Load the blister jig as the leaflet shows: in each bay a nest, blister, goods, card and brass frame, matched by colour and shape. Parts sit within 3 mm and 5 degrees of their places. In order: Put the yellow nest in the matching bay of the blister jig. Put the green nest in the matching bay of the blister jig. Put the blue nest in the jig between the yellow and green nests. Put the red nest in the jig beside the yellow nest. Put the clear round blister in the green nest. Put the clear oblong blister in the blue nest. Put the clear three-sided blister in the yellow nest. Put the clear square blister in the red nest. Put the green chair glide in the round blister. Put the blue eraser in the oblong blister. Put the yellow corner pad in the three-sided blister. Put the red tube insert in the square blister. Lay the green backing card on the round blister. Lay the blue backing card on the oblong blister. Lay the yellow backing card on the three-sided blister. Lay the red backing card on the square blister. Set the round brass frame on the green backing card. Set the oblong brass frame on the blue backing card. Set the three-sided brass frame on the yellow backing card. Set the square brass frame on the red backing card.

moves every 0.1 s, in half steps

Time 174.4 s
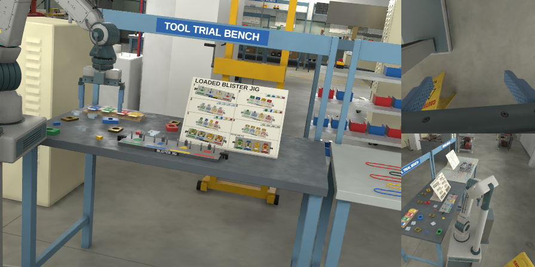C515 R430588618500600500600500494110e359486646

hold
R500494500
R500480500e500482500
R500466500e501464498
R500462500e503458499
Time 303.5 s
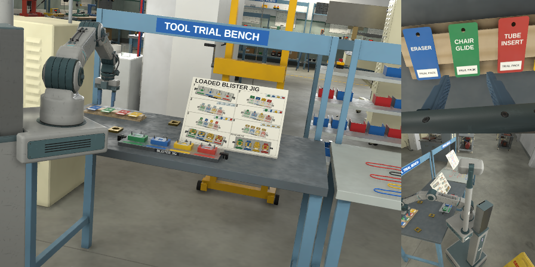C515 R399633821500600500597500477056e394541740

R498548499
R500536500
R501520498
R500506500
hold
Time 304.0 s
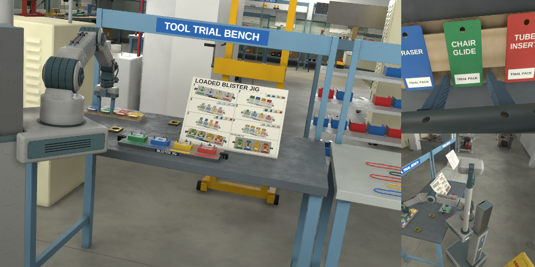C515 R399641821500600500597500477056e394546741

hold
R500500500500500500484
hold
hold
hold
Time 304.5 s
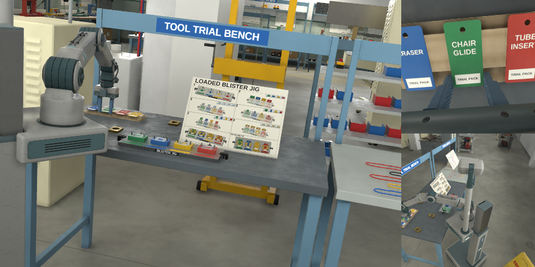C515 R399641821500600500597500477045e394546741

R501494498
R501478496500500500492
R506458489
R516450463
R529450434e503400463
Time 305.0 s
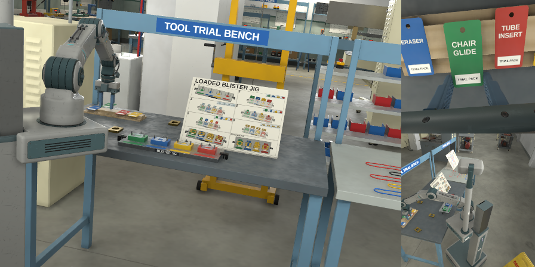C515 R401633816500600501597500477045e395537738

R541460407
R549470392
R554482386
R552488385
R550492384
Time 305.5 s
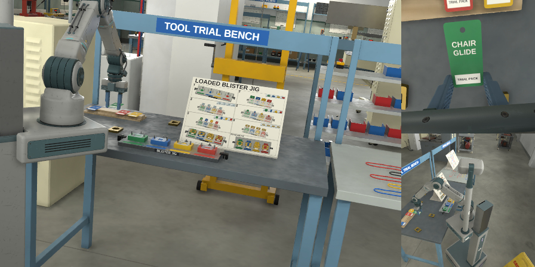C515 R415627786500600501597501477045e400511724

R552494383
R552496383
R552498385
R552500385
R554502386
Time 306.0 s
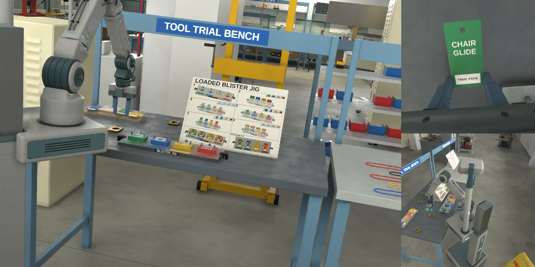C515 R429626755500600501597501477045e409497709

R554502384
R554502384
R554504386
R551508387
R550512390
